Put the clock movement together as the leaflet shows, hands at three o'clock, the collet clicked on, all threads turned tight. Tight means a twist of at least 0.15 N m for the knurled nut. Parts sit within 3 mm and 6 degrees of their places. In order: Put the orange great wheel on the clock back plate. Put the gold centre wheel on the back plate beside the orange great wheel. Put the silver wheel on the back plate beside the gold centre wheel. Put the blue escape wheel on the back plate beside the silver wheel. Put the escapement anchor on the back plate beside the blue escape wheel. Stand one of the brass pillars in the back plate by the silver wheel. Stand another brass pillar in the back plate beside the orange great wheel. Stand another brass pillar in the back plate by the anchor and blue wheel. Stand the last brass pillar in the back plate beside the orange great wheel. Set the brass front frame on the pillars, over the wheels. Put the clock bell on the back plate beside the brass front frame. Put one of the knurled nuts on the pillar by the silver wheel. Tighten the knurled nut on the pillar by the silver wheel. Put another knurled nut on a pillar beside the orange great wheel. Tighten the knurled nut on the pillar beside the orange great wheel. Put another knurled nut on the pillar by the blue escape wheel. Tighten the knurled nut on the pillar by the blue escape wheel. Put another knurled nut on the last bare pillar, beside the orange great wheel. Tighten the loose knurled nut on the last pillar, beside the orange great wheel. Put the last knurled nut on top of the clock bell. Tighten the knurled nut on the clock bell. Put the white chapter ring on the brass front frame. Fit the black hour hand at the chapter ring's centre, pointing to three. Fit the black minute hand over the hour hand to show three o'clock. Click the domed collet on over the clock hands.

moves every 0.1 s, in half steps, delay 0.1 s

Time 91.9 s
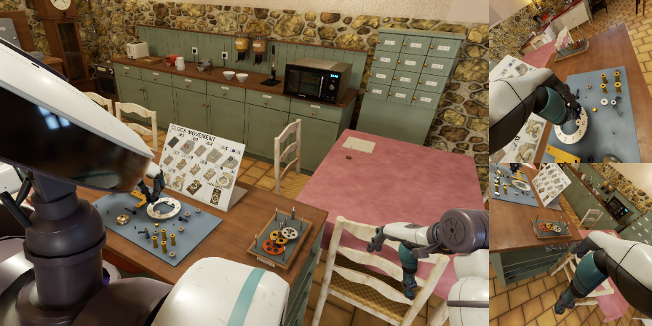C530 R593640376500600500479500598119t521486652i530630654m506630655e597647257 L419670482500600499400500499000t521453653i535432655m509433654e323617400

L604500486e543514532
L604498486e548516533
L604500486499500498500e552518532
L604498487e556518531
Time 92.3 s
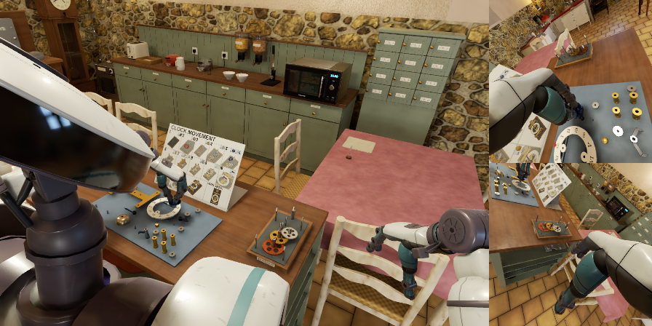C530 R593640376500600500479500598119t521486652i530630654m506630655e597647257 L441671479500600499400500499000t521453653i535432655m509433654e333621407

L604498487e557516531
L604502486501500498500e561516530
L604500486e563516529
L604496486e568514530
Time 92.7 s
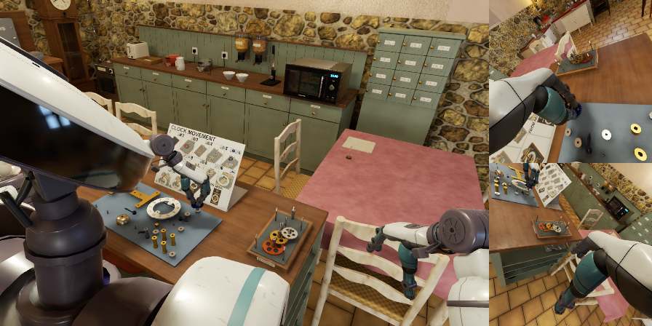C530 R593640376500600500479500598119t521486652i530630654m506630655e597646257 L463670476501600499400501499000t521453653i535432655m509433654e347624414

L603500484499500498500e570514529
L604500486e571512527
L604498487e575508526
L606500485t502494498e578508523
